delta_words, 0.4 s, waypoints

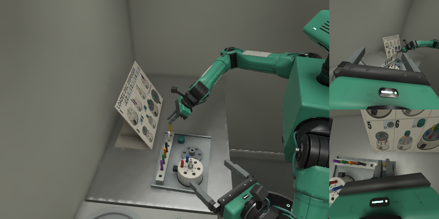R 6 838 950, -63 78 -4, -6 0 100, 11. L 109 560 418, -58 7 81, 82 3 58, 110. Base. Camera 1777, -2 63 78, 100 2 0

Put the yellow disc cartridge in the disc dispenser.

R right 24 up 59 near 47 tipaway 0 close 2 L near 1 tipaway 0 B500500500
